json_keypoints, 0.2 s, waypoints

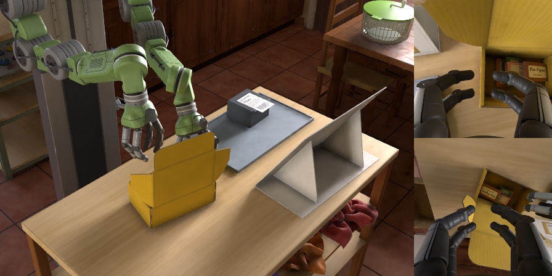R 601 -89 231, 14 4 -99, -35 94 -1, 28, tips 19 -21 147, 18 22 147, -18 22 147, -18 -22 147. L 584 102 101, 49 -2 -87, -3 -100 0, 29, tips 18 23 130, 18 -22 131, -18 -22 131, -18 23 131. Base. Camera 1579 -599 1068, -66 48 -59, 57 82 3
{"right": {"points": [584.2, -93.3, 349.4, 609.1, -111.0, 231.0, 592.5, -66.4, 230.4], "thumb": [18.8, -21.4, 146.8], "index": [18.4, 22.2, 146.6], "middle": [-18.4, 21.6, 146.8], "ring": [-18.4, -21.8, 146.7]}, "left": {"points": [525.6, 104.4, 205.9, 583.1, 78.1, 101.1, 584.6, 126.7, 101.0], "thumb": [18.4, 22.6, 130.3], "index": [18.4, -22.0, 130.6], "middle": [-18.4, -22.0, 130.7], "ring": [-18.4, 22.7, 130.6]}, "base": [0.0, 0.0, 0.000]}

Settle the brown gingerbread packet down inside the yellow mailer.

{"right": {"points": [578.6, -70.4, 330.0, 600.3, -88.3, 211.8, 592.8, -51.0, 210.9], "thumb": [18.8, -16.8, 146.8], "index": [18.4, 17.8, 146.6], "middle": [-18.4, 15.9, 146.8], "ring": [-18.4, -17.1, 146.7]}, "left": {"points": [528.7, 104.8, 196.8, 587.8, 78.9, 92.8, 589.3, 126.6, 92.7], "thumb": [18.4, 21.7, 130.9], "index": [18.4, -22.6, 130.9], "middle": [-18.4, -22.1, 130.6], "ring": [-18.4, 22.5, 130.7]}}
